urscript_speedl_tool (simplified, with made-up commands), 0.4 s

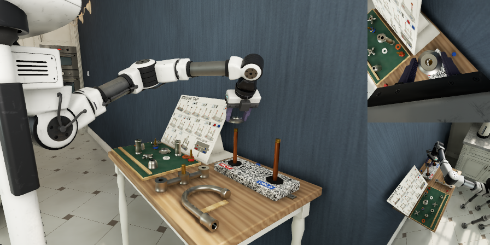R 199 156 828, -5 81 58, 100 1 7, 56. Base. Camera 372, 0 20 98, 100 1 0

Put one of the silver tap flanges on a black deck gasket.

speedl(in_tool([-0.019, 0.001, 0.026, 0.01, 0.03, 0.01]), a=5)
rq_move(149)
set_base([0.000, 0.000, 0.000])
